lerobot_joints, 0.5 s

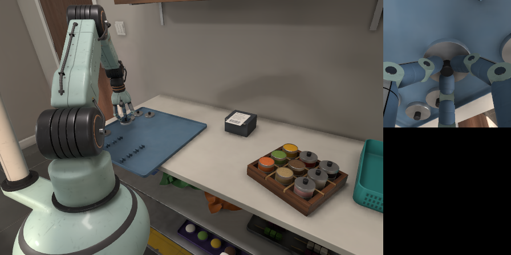R joints -33 46 84 -4 45 -67, 480 319 75, 1 1 -100, -21 98 0, 10, tips 0 -14 145, 12 6 145, -11 6 145. Torso joints 307. Base. Camera -316 -475 605, 77 41 -49, 44 -90 -6
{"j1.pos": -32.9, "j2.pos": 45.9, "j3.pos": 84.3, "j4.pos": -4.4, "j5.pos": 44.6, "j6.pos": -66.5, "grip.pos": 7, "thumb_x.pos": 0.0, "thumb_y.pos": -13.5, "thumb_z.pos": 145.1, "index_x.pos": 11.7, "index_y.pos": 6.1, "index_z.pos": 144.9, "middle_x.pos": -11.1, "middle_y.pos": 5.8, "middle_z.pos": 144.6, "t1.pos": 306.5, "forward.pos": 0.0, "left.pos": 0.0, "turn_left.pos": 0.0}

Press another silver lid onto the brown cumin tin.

{"j1.pos": -22.9, "j2.pos": 33.8, "j3.pos": 99.0, "j4.pos": -3.1, "j5.pos": 41.9, "j6.pos": -76.8, "grip.pos": 0, "thumb_x.pos": 0.0, "thumb_y.pos": -0.8, "thumb_z.pos": 138.4, "index_x.pos": -6.0, "index_y.pos": -3.3, "index_z.pos": 133.9, "middle_x.pos": 5.4, "middle_y.pos": -3.2, "middle_z.pos": 134.1, "t1.pos": 306.5, "forward.pos": 0.0, "left.pos": 0.0, "turn_left.pos": 0.0}
